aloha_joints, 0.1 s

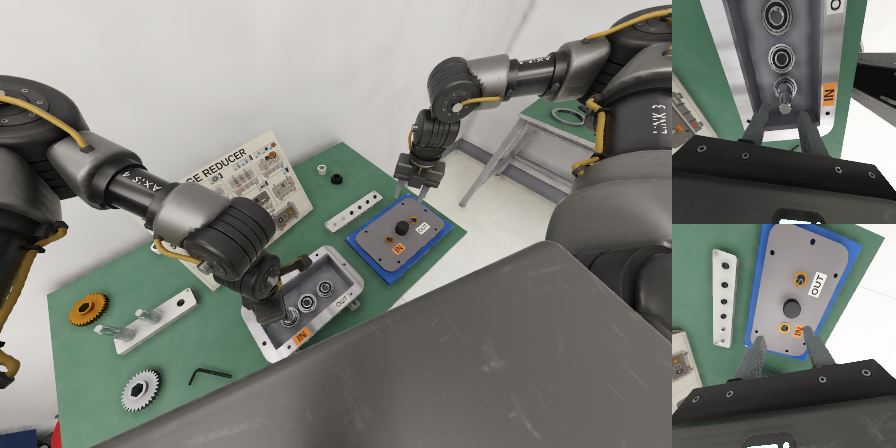R joints 111 56 -120 121 -74 4 15, 431 -380 187, 0 0 -100, -68 -73 0, 52. L joints 99 -5 -111 134 -68 -9 133, 294 40 137, 1 -1 -100, -100 4 -1, 40. Torso joints 800. Base. Camera 117 -28 665, 53 -22 -82, -38 -92 0
[1.729, -0.086, -1.937, 2.337, -1.181, -0.154, 2.322, 0.36, 1.941, 0.982, -2.091, 2.117, -1.288, 0.071, 0.270, 0.47, 0.800, 0.000, 0.000, 0.000]

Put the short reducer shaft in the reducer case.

[1.807, 0.007, -1.883, 2.399, -1.179, -0.064, 2.287, 0.36, 1.941, 0.979, -2.090, 2.116, -1.288, 0.072, 0.272, 0.47, 0.800, 0.000, 0.000, 0.000]
